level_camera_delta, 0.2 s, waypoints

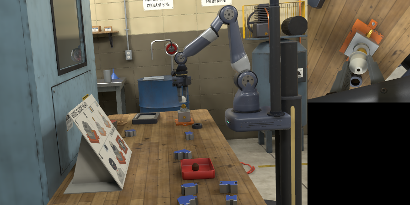R 138 336 2125, 0 100 -1, 68 1 73, 32. Base. Camera 476, -1 16 99, 100 7 0

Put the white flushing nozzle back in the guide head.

R503506508501500500469 B500500500
